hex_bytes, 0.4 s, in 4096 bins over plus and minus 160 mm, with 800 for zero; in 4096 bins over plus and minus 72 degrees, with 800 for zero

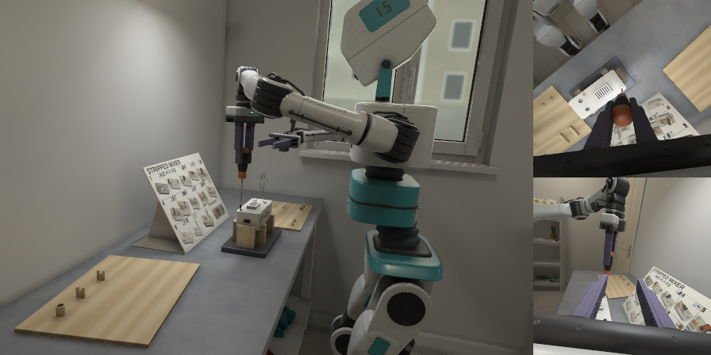R 14 157 1429, -49 6 -87, -87 -1 50, 55. L -63 183 1184, 0 100 -2, -67 -2 -74, 29. Base. Camera 486, 1 20 98, 100 -6 0

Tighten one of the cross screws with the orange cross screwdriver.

80080080080080080092081E7FD74680A7F6740FF0800800800
